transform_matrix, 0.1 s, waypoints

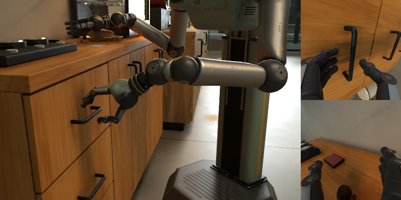R 495 -515 976, 99 -4 -13, -5 -100 -7, 126, tips 0 -75 145, 23 74 147, 0 74 147, -23 74 147. L 637 72 741, 59 -59 -56, -39 39 -83, 50, tips 0 28 145, 23 -36 148, 0 -39 147, -23 -37 148. Camera 961 889 1019, -52 -81 -27, -84 54 -1
right matrix: 0.131 -0.049 0.990 0.495 -0.077 -0.996 -0.039 -0.515 0.988 -0.071 -0.134 0.976; gripper: 0.126; thumb: 0.000 -0.075 0.145; index: 0.023 0.074 0.147; middle: 0.000 0.074 0.147; ring: -0.023 0.074 0.147
left matrix: -0.708 -0.394 0.586 0.637 -0.706 0.391 -0.590 0.072 0.003 -0.831 -0.556 0.741; gripper: 0.050; thumb: 0.000 0.028 0.145; index: 0.023 -0.036 0.148; middle: 0.000 -0.039 0.147; ring: -0.023 -0.037 0.148

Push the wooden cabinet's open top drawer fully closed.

right matrix: 0.130 -0.050 0.990 0.494 -0.076 -0.996 -0.040 -0.515 0.989 -0.070 -0.133 0.977
left matrix: -0.707 -0.399 0.584 0.624 -0.707 0.396 -0.585 0.085 0.002 -0.827 -0.562 0.751; gripper: 0.056; thumb: 0.000 0.037 0.145; index: 0.023 -0.037 0.148; middle: 0.000 -0.039 0.146; ring: -0.023 -0.037 0.147
